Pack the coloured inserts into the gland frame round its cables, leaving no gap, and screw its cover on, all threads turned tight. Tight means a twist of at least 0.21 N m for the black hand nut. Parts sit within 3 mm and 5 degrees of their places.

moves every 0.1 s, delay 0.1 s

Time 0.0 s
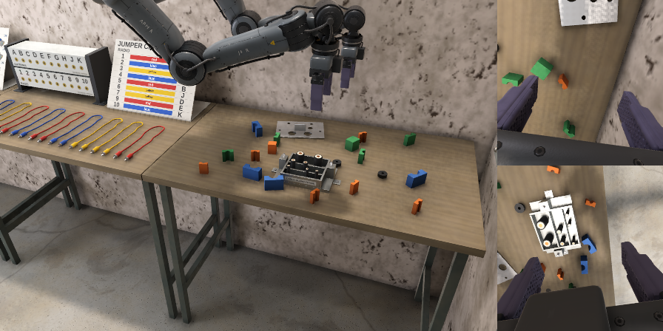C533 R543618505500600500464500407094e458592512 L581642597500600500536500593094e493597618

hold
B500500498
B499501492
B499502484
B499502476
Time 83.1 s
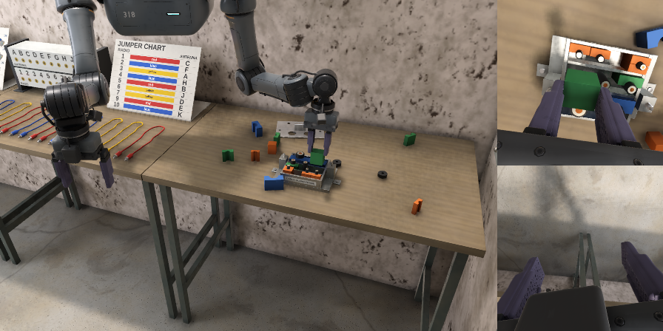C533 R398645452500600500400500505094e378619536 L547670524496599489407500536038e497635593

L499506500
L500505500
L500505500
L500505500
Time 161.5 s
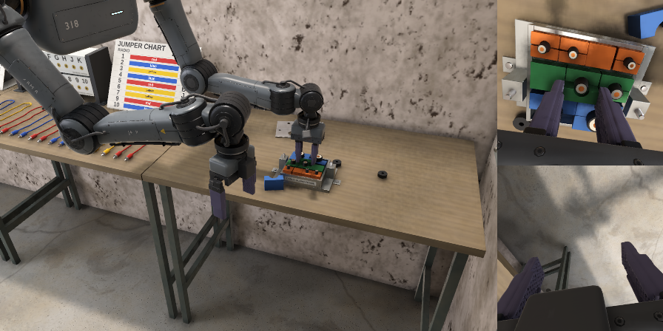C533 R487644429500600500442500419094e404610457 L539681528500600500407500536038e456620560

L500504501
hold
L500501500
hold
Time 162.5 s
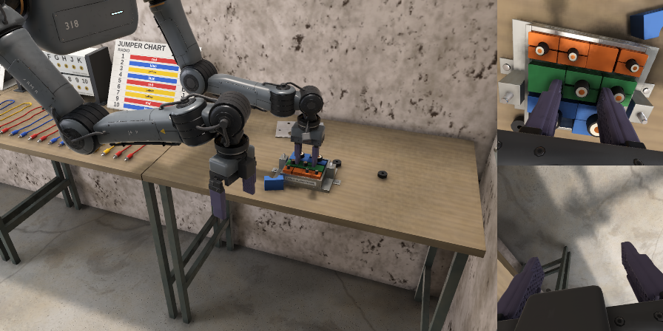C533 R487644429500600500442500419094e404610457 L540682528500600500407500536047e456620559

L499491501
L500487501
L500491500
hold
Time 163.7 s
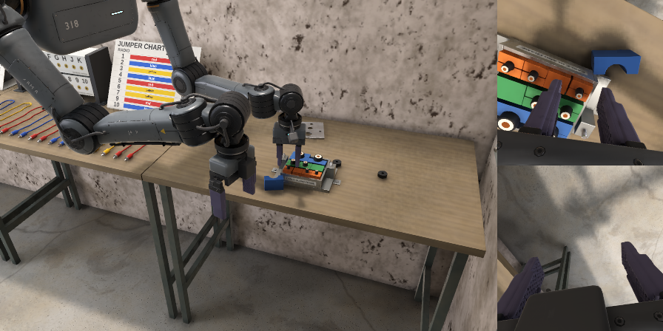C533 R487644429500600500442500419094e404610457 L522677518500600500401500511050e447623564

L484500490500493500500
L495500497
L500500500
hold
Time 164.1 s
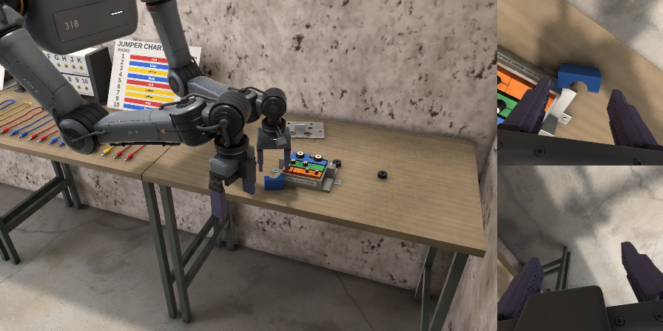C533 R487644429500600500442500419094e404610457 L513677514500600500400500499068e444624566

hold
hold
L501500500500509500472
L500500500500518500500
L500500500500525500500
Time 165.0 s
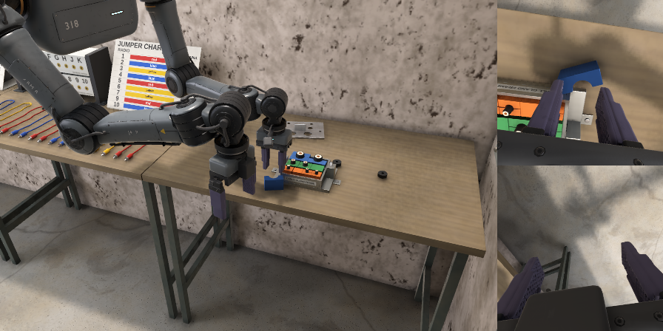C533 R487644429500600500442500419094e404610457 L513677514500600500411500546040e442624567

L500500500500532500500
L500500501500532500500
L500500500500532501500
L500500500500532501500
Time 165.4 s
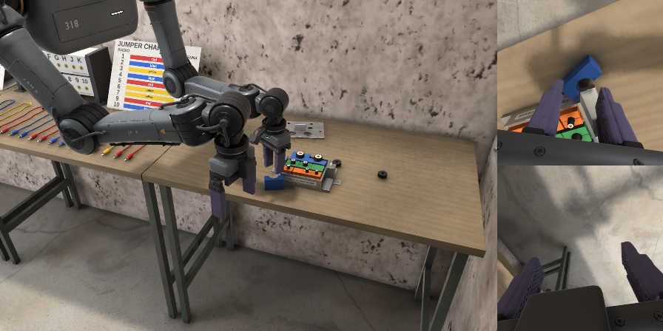C533 R487644429500600500442500419094e404610457 L513677514500600500445500583040e440625567

L500500500500531500500
L500500501500525500500
L500500500500518500500
L501500500500510500500
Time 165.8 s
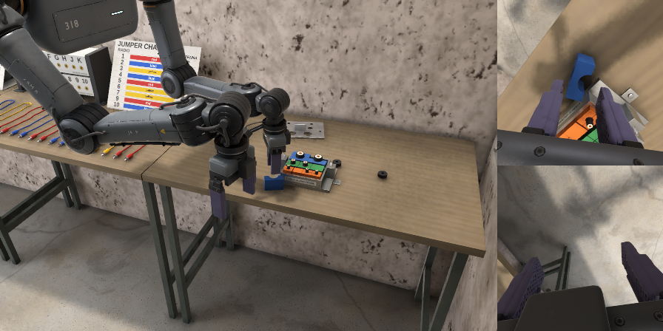C533 R487644429500600500442500419094e404610457 L513677514500600500487500599040e439625566

L500500500
hold
hold
L500502500
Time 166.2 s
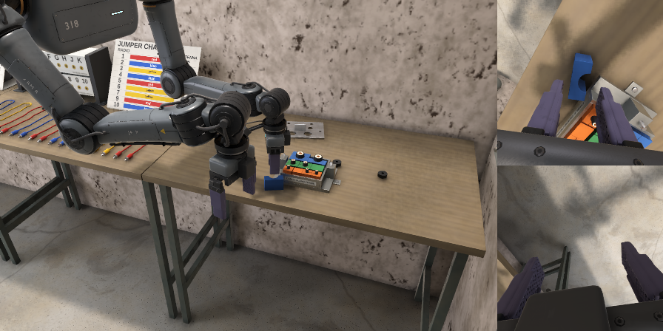C533 R487644429500600500442500419094e404610457 L513677514500600500496500600040e439625566

L500505500
L500512500
L500518500
L500520500
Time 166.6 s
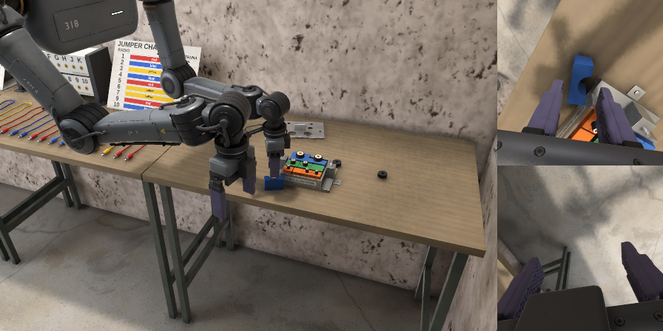C533 R487644429500600500442500419094e404610457 L513681514500600500496499600040e438625565

L500519500
L500512500
hold
hold
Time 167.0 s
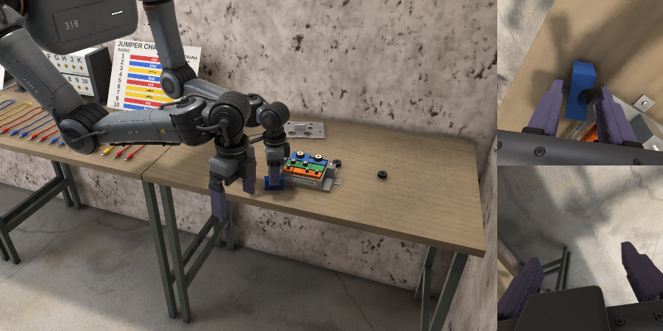C533 R487644429500600500442500419094e404610457 L513688514500600501496499600040e438625565

L500500500499500500460
hold
hold
hold
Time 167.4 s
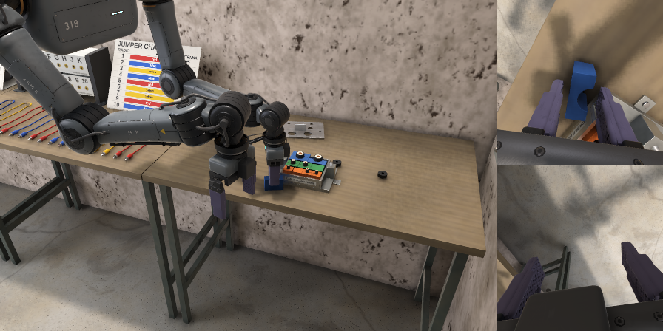C533 R487644429500600500442500419094e404610457 L513688514500600500496500600038e438625564

hold
hold
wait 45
L500499499
L498498499
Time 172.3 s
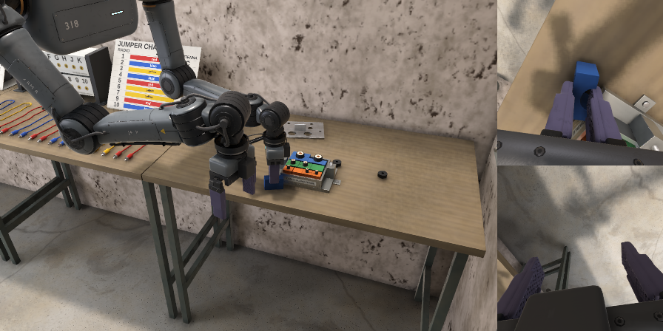C533 R487644429500600500442500419094e404610457 L513688514500600500496500600019e438625564

L496498497
L493500497
L494501497
L497502498
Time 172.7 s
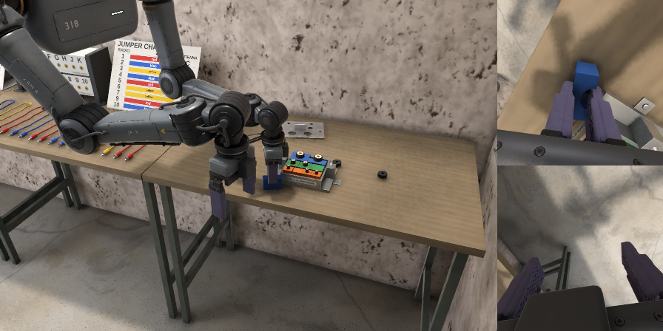C533 R487644429500600500442500419094e404610457 L511687513500600500496500600019e437625565

hold
L500500500
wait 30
L500500500500500500519
hold
hold
hold
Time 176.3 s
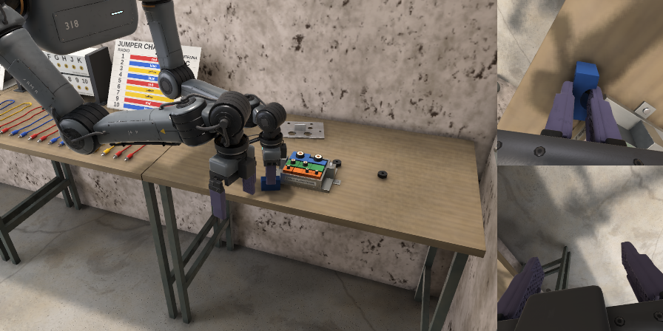C533 R487644429500600500442500419094e404610457 L510688513500600500496500600019e437625565

hold
hold
hold
L500493500
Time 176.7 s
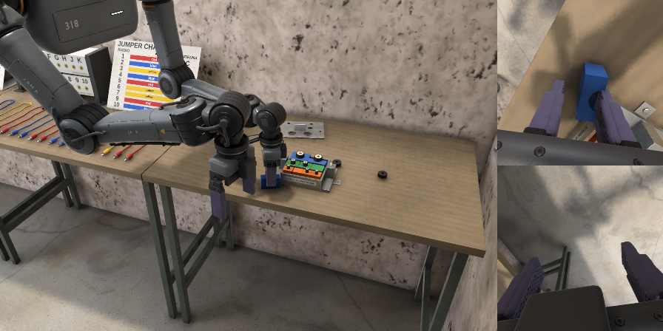C533 R487644429500600500442500419094e404610457 L510688513500600500496500600038e437625565

L500484500
L500478501
L501476502
L501483502
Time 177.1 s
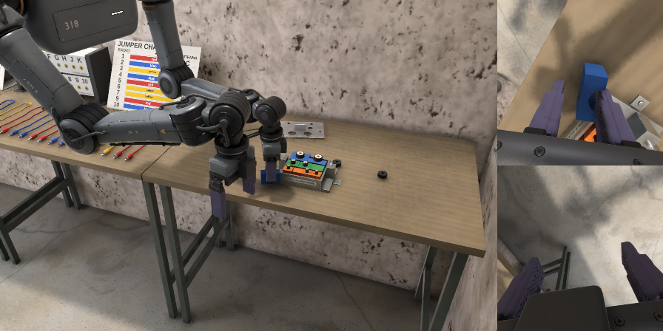C533 R487644429500600500442500419094e404610457 L510682513500600500496500600038e437625566

L501493501
hold
hold
L500503499500506500500
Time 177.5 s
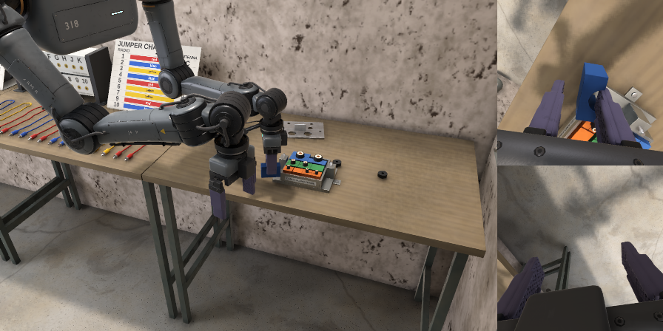C533 R487644429500600500442500419094e404610457 L510677513500600500496500600038e437625566

L501507499500513500500
L501511499500517500500
L502514500500518499500
L501516501500517500500
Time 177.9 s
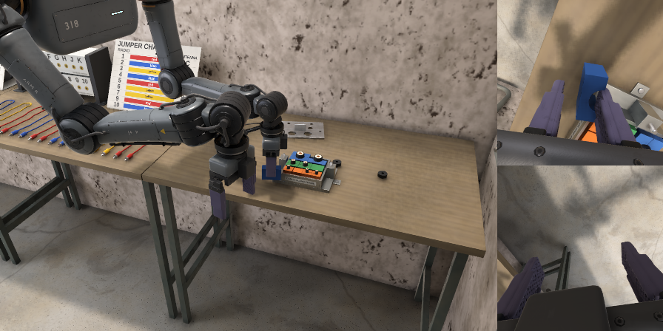C533 R487644429500600500442500419094e404610457 L511680513500600500512500599038e437625565

L501515502500516500500
L502512503500511500500
L502508504500506500500
L501504502
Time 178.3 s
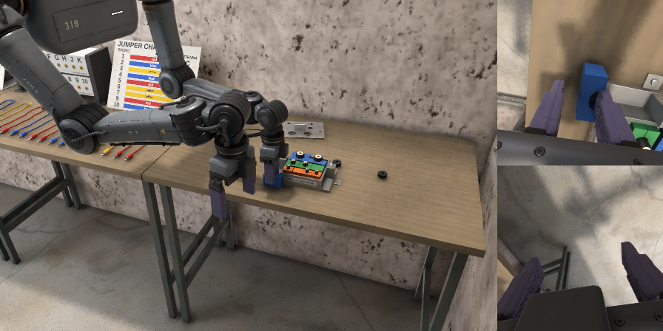C533 R487644429500600500442500419094e404610457 L511687514500600500534500594038e437625565

hold
hold
L500500501
L501500503
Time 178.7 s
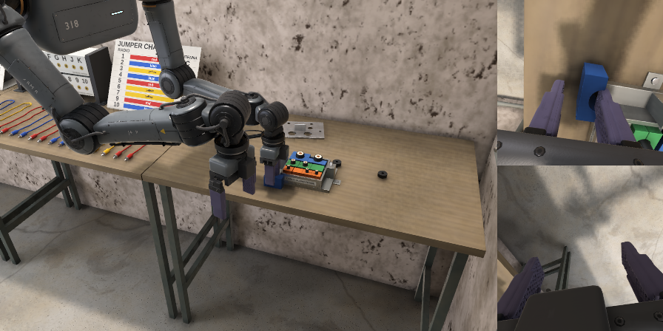C533 R487644429500600500442500419094e404610457 L512688514500600500537500593038e437625565

L501500505
L501500505
L501500504
L502500504
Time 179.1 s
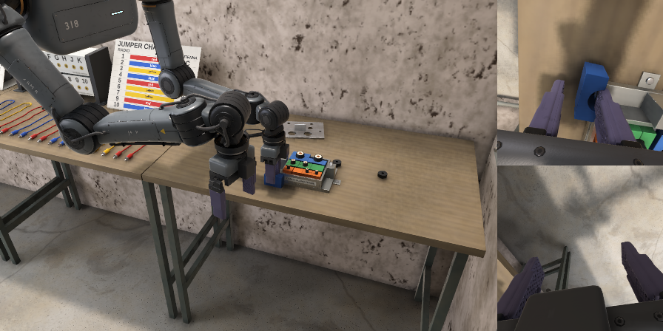C533 R487644429500600500442500419094e404610457 L512688516500600500536500593038e437625566

L502500504
L502500504
L501500504
hold
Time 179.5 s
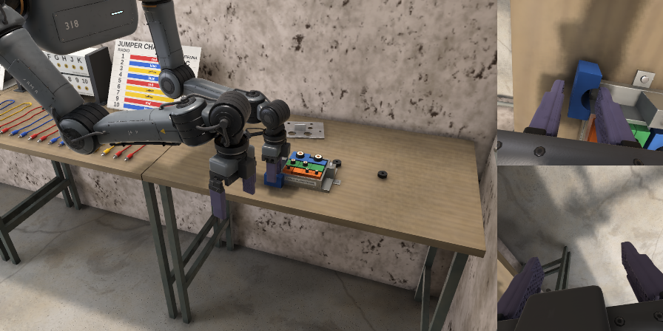C533 R487644429500600500442500419094e404610457 L513688518500600500536500593038e437625566

L500500501
hold
hold
L500482500500500500537
L500467500500499500500
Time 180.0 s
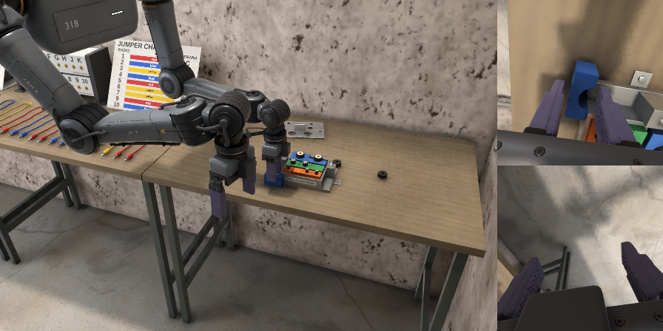C533 R487644429500600500442500419094e404610457 L513687519500600500536500593038e437625566

L500474500500491500500
L500488500500482500500
L500496500500475500500
L500499501501471500500
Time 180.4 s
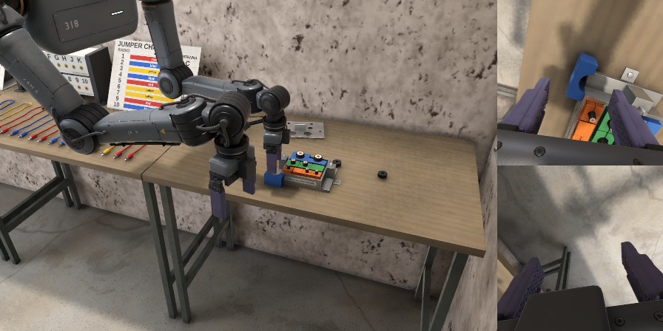C533 R487644429500600500442500419094e404610457 L513677518500600499518501598075e436625566

L500500501501469500500
L500500500500468500500
L500500499499468500500
L500500500500469500500
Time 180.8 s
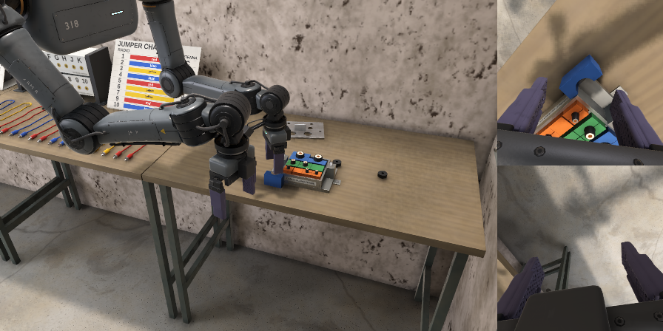C533 R487644429500600500442500419094e404610457 L513677519500600500470500595075e437625568

L500500500500469500500
L500500500500469500500
L500500500500469500500
L500500500500470500500
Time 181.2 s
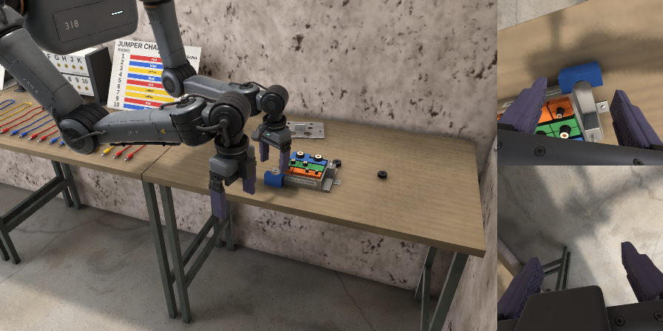C533 R487644429500600500442500419094e404610457 L513677518500600500429500570075e439625568

L500500500500475500500
L500500500500481500500
L500500500500490500500
hold
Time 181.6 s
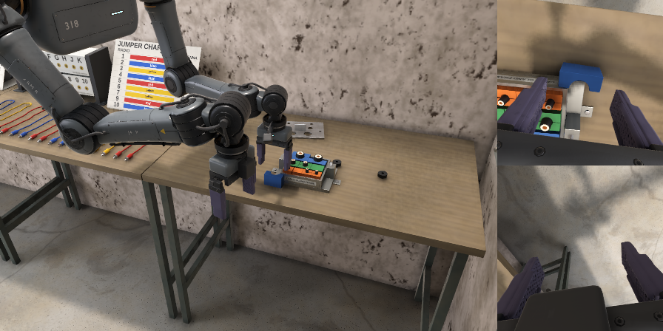C533 R487644429500600500442500419094e404610457 L513677519500600500409500542075e440625569

hold
hold
L500502499500500500500
L499504498
L499505498
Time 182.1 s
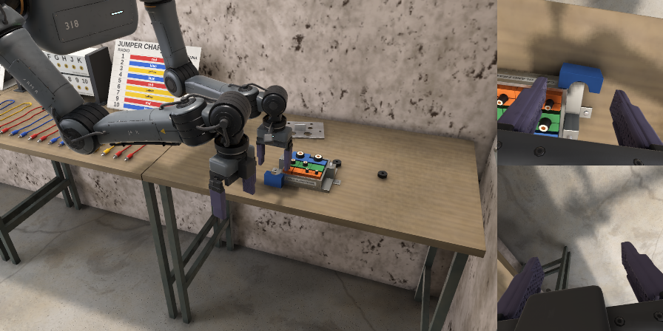C533 R487644429500600500442500419094e404610457 L513678518500600500409500541075e440625568

L499505499
L500505500
L500506500
L500506500
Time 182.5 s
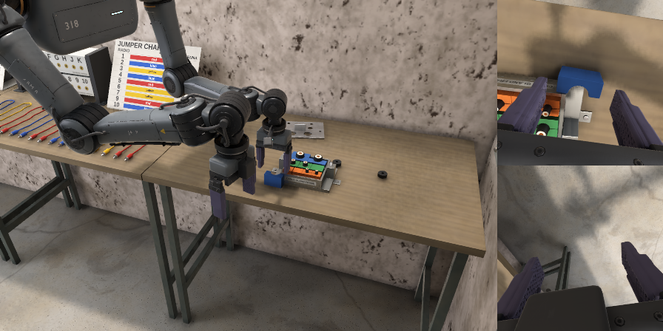C533 R487644429500600500442500419094e404610457 L513680518500600500409500541075e440625567

L500505500
L500505500
L500506500
L500506500
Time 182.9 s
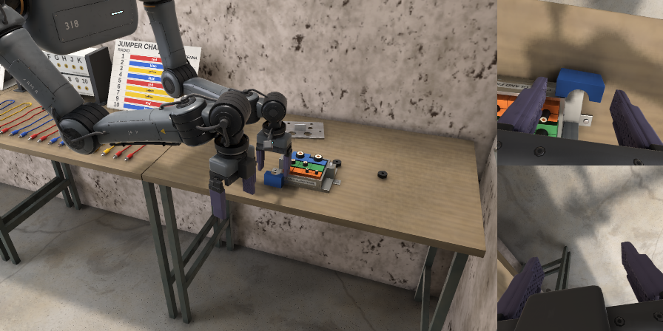C533 R487644429500600500442500419094e404610457 L513683518500600500409500541075e439625566

L500505500
L500505500
L500506500
L500506500
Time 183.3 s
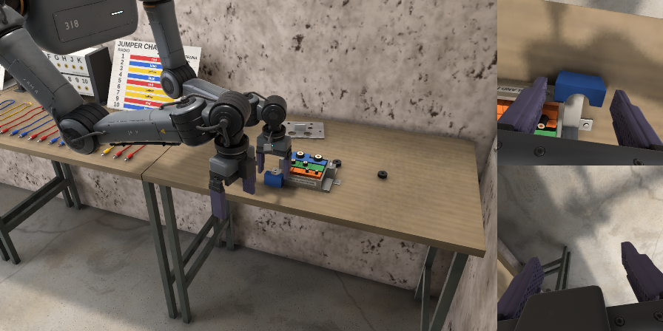C533 R487644429500600500442500419094e404610457 L513685518500600500409500541075e438625565

L500505500
hold
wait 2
L500500500500500500460
L500500500500500500460
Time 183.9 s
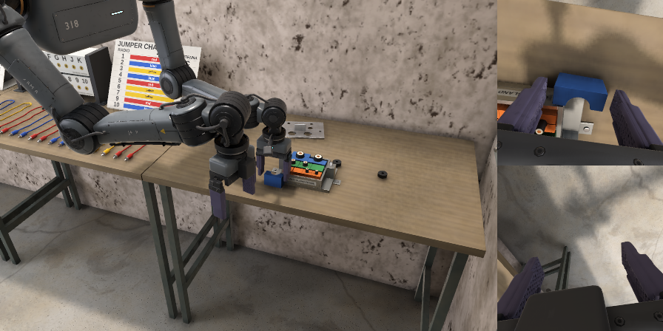C533 R487644429500600500442500419094e404610457 L513687518500600500409500541075e438625564

L500500500500500500460
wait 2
L500500500500500500460
L500500500500500500490
L500500500500500500490
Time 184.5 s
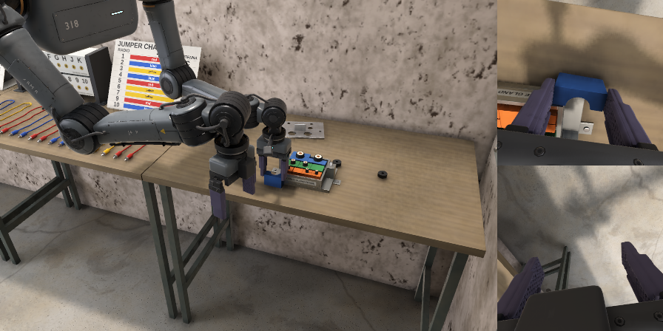C533 R487644429500600500442500419094e404610457 L513687518500600500409500541058e438625564

L500491500500500500490
L500474500
L500462500e507499516
L501459500e509499515
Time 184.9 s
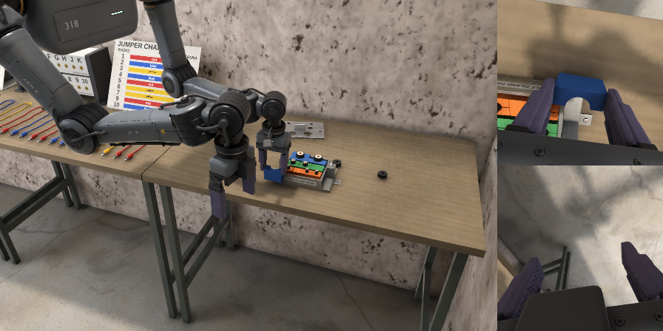C533 R487644429500600500442500419094e404610457 L513679518500600500409501541058e439625567

L503469502500505501500
L509486506500514501500
L514497509500524500500
L515500509500531500500
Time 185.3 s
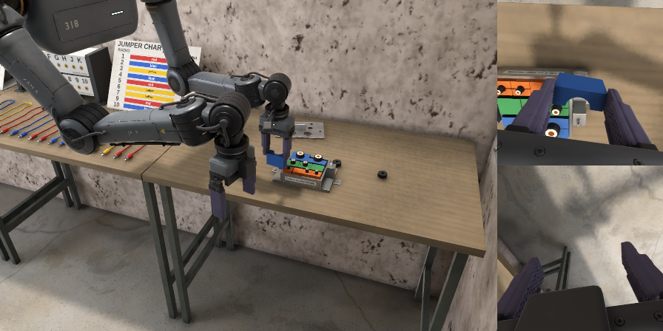C533 R487644429500600500442500419094e404610457 L516669520500600500416500554058e443624570

L515500509500535500500
L515500509500536499500
L514500509500535499500
L514500509500535500500
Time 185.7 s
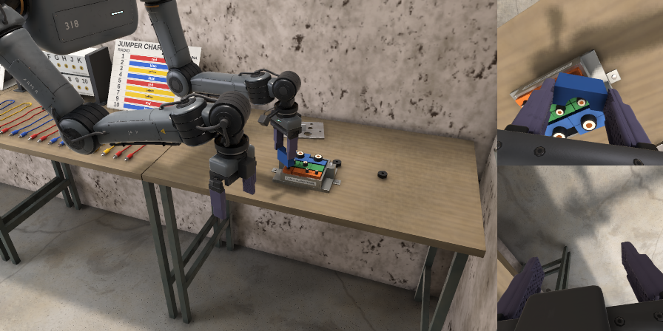C533 R487644429500600500442500419094e404610457 L522669523500600500456500590058e443624567

L515500509500535500500
L514500508500535500500
L514500508500536500500
L514500509500536500500
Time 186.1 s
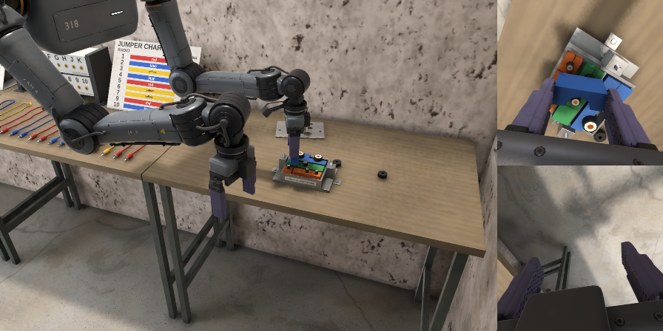C533 R487644429500600500442500419094e404610457 L529669527500600500509500600058e446623563

L515499509500535500500
L515500509500535500500
L515499509500535499500
L514499510500535499500
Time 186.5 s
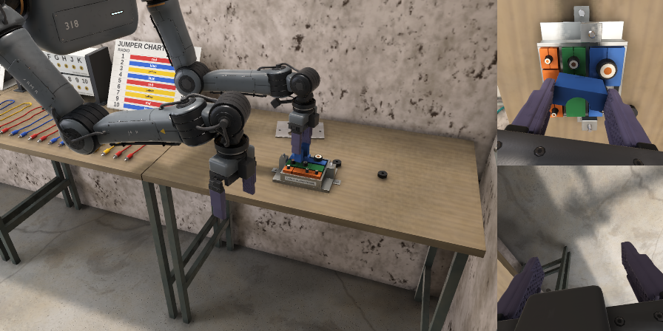C533 R487644429500600500442500419094e404610457 L536669530500600500560501580058e451622561

L514500510501536500500
L515500509501536500500
L515499509500535500500
L514499509500535500500
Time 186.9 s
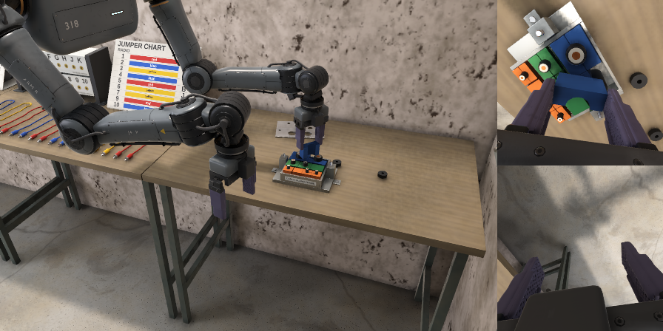C533 R487644429500600500442500419094e404610457 L542669534500600500593500537058e457620560

L514500509500536500500
L515500509500535500500
L513501508500531500500
L510502506500525500500
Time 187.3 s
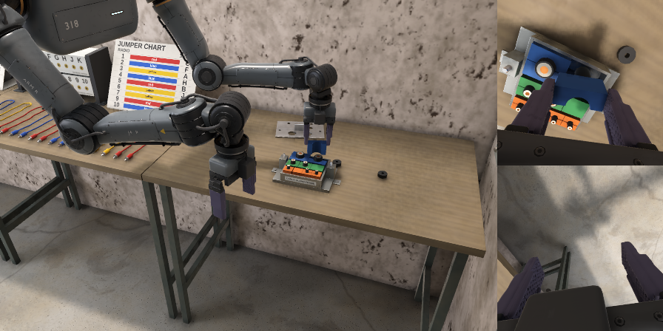C533 R487644429500600500442500419094e404610457 L549669538500600500599500483058e465617560

L506503504500516500500
L503501502500507500500
hold
hold
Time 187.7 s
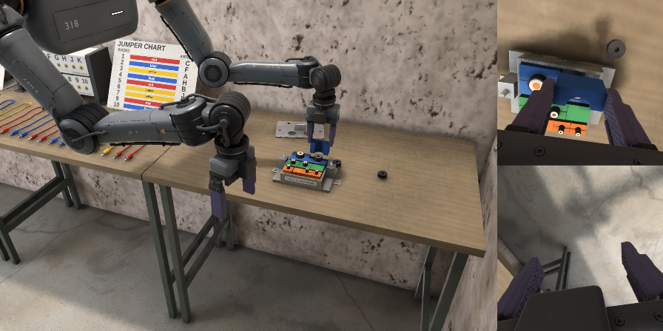C533 R487644429500600500442500419094e404610457 L551670539500600500593500463058e469615562

hold
L500502500
L500504499
L500505499
L500505500
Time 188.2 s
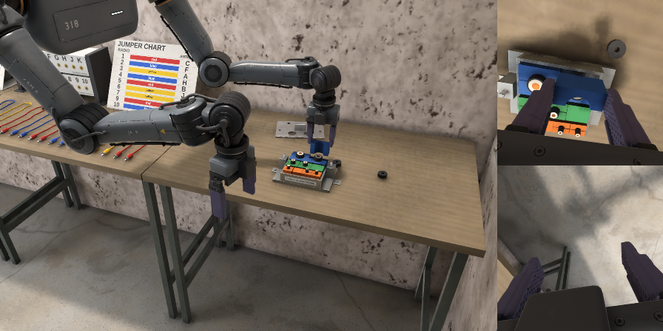C533 R487644429500600500442500419094e404610457 L551671539500600500593500464058e469615562

L500505500
L499505499
L499505499
L500506499
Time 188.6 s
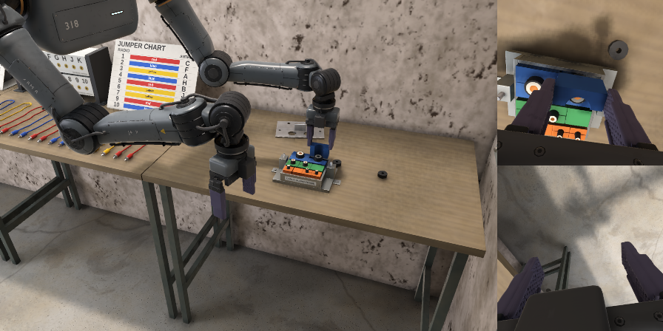C533 R487644429500600500442500419094e404610457 L551673539500600500593500464058e469615563

L500505499
L499504498
L499504497
L500504498
